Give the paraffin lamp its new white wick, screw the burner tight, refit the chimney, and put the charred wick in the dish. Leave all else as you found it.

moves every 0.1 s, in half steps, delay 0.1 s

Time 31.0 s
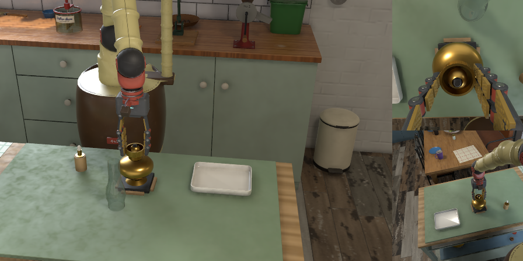C529 R461698574500600500400500505059e442563655

R500494503499572502500
R499496502499594502500
R499496502500606500500
R497496503500608500500
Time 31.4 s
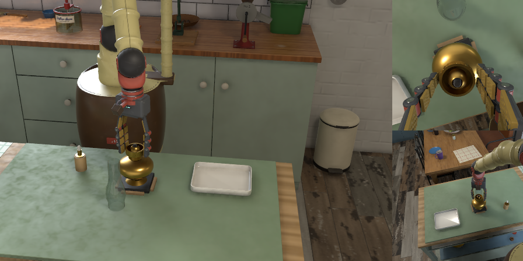C529 R461698574500600500413500549067e442563655

R497496503500606500500
R499498502500606500500
R499496502500606500500
R499496502500606500500
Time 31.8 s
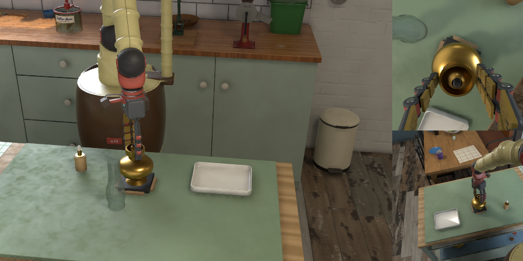C529 R461698574500600500475500597067e442563655

R497496503500606500500
R497498503500606500500
R497496503500606500500
R499496502500606500500
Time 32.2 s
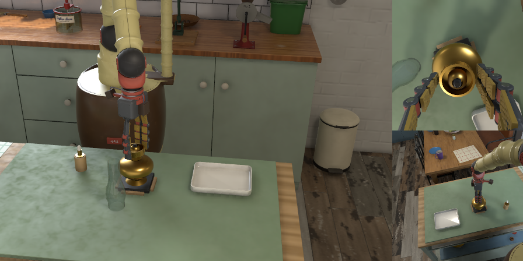C529 R461698574500600500551500586067e442563655

R499496502500606500500
R497498503500606500500
R497498503500606500500
R497496503500606500500
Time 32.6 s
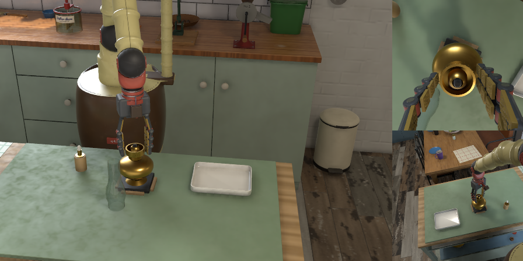C529 R461698574500600500597500523067e442563655

R499496502500606500500
R499496502500606500500
R499496502500606500500
R497496503500608500500
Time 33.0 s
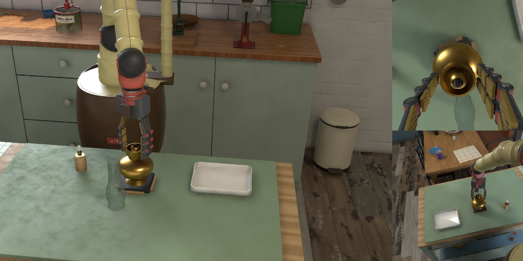C529 R461698574500600500585500447067e443563655

R497496503500608500500
R497498503500602500479
R499498502500584500500
R499496502500560500500
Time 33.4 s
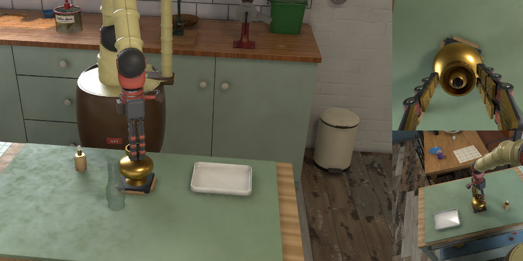C529 R461698574500600500521500402067e442563655

R497496503500532500500
hold
Re503496490
hold
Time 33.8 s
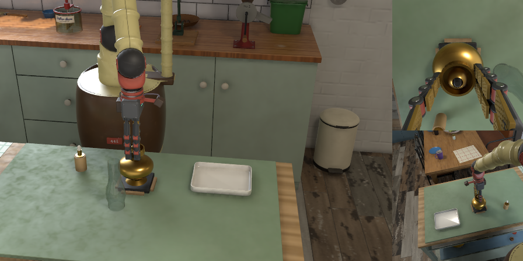C529 R461698574500600500493500400056e442563655

hold
hold
R497496503498478499500
R497496503498452499500
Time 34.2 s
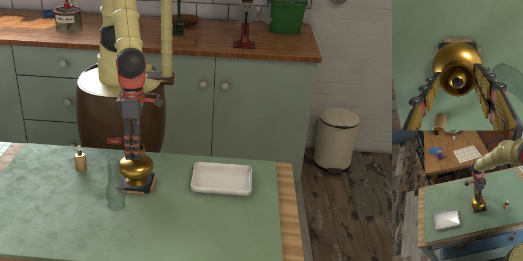C529 R461698574500600500495500400056e442563655

R497496503498424499500
R497496503498404499500
R497496503498394499500
R497496503498392499500
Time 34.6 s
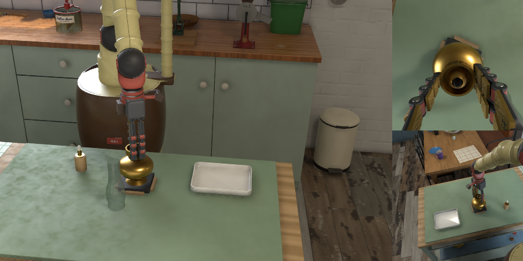C529 R461698574500600500543500410056e442563655

R497496503498392499500
R497496503500392497500
R497496503500392497500
R497496503500392497500
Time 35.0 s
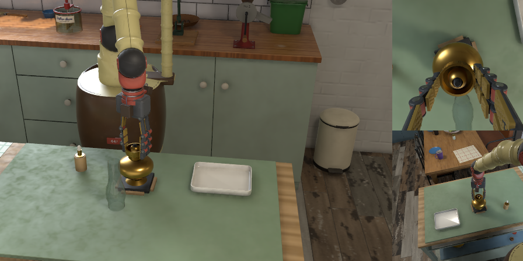C529 R461698574499600500595501468056e443563655

R497496503500394497500
R497496503501394498500
R497496503501392498500
R497496503501392498500
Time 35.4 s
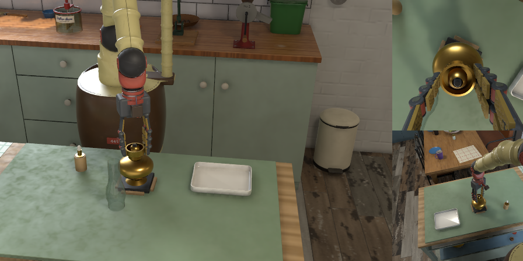C529 R461698574499600500589501545056e443563655

R497496503501394498500
R497496503501394498500
R496496502501394498500
R496496502503394500500
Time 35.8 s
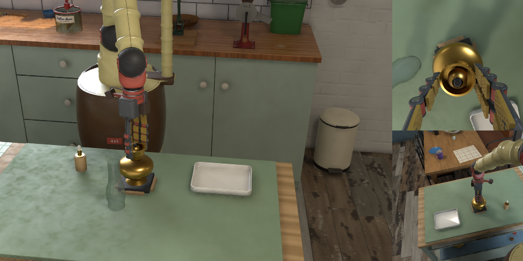C529 R461698574500600499529501596056e442563656

R496496502503394500500
R496496502503394500500
R496496502502394501500
R496496502502392501500
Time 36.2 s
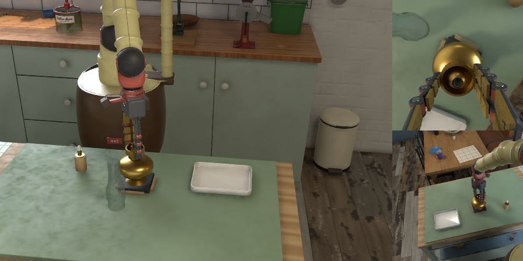C529 R461698574501600499452501588056e442563655

R496496502502392501500
R496496502500398500511
R496496502499416502500
R497496503499442502500
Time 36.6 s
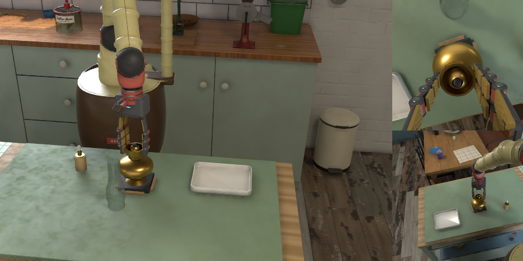C529 R461697574501600500404501528056e442563655

R497496503500488500500
R499496502502534501500
R499496502500574503500
R499498502499596502500
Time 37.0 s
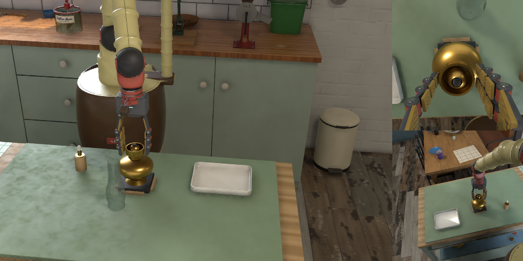C529 R461697574500600500401500516067e442563655

R499498502500606500500
R499496502500606500500
R499496502500606500500
R497496503500606500500
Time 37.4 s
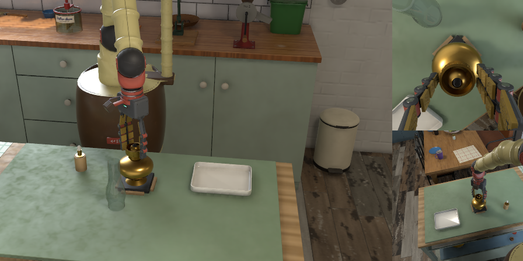C529 R461698574500600500439500579067e442563655

R497496503500606500500
R499496502500606500500
R499496502500606500500
R497496500500606500500
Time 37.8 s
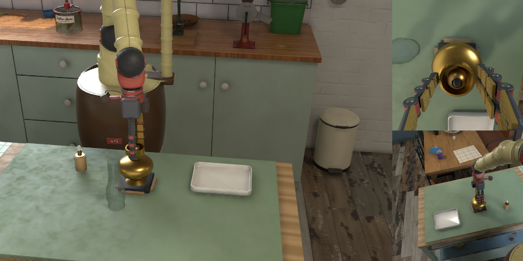C529 R461697574500600500514500599067e442563655

R496498502500606500500
R497498503502606501500
R497496503502606501500
R499496502500606500500
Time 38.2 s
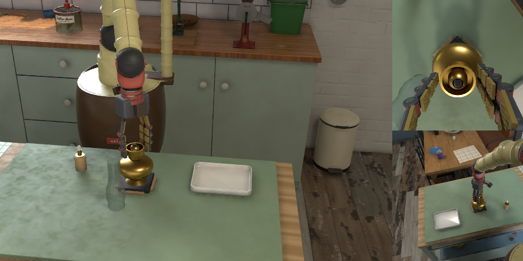C529 R461698574500600500581500559067e442563655

R499496502500608500500
R497496503500608500500
R497496503500606500500
R497498503500606500500
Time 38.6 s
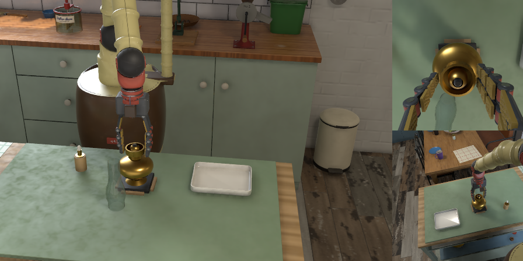C529 R461697574500600500599500483067e442563655

R499496502500606500500
R499496502500606500500
R499496502500606500500
R497496503500602500479
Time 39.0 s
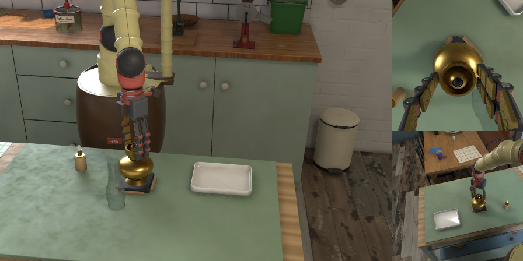C529 R461697574500600500557500418067e442563655

R497496503500584500500
R497496503500560500500
R499498502500532500500
hold
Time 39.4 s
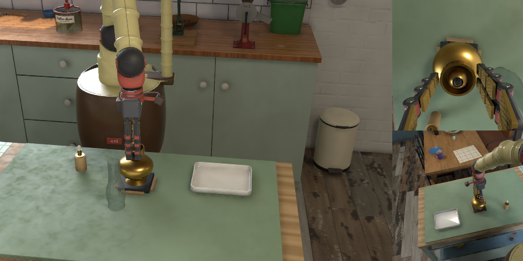C529 R461697574500600500495500400065e442563655

hold
hold
hold
hold
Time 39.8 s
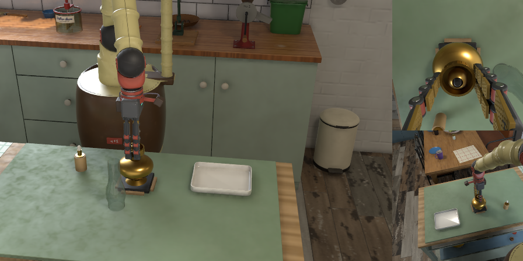C529 R461698574500600500493500400056e442563655

R497496503500478500500
R497494503500452500500
R497494503500426500500
R497492503500406500500
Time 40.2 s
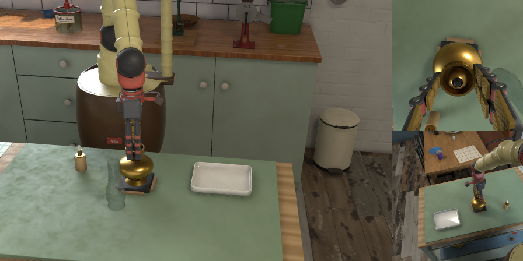C529 R461698574500600500510500401055e442563655

R497492503500396500500
R497492503498394499500
R497490503498392499500
R497492503500392500500
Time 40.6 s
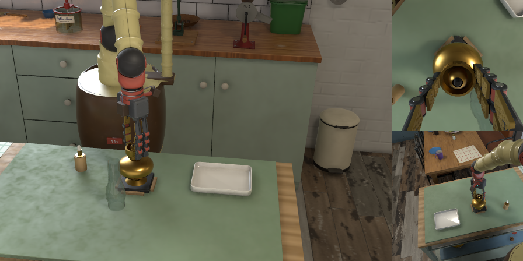C529 R461697574500600500575500434055e442563656

R497492503500394500500
R497492503501394498500
R497490503501394498500
R497490503501394498500
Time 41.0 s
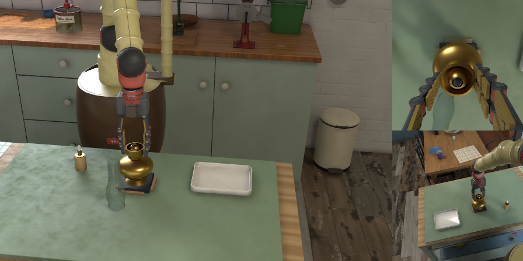C529 R461697574499600500600501508055e442563656

R497492503501394498500
R497492503501394498500
R497492503501394498500
R497492503501394498500
